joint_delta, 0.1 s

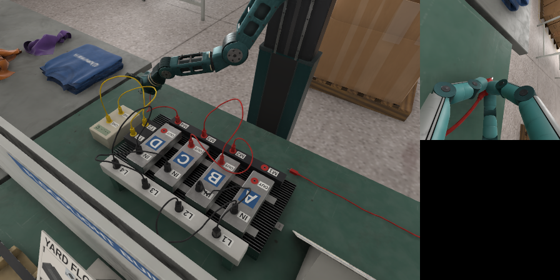R joints 60 17 60 -11 -34 112, 231 -501 47, -43 -67 -61, -89 21 40, 3, tips 0 -13 151, 2 1 150, -12 7 151. Torso joints 811. Base. Camera 902 279 769, -57 -36 -74, -56 83 3

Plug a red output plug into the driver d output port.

R500500500500500500506t500520488i486492489m524483482 B500500500
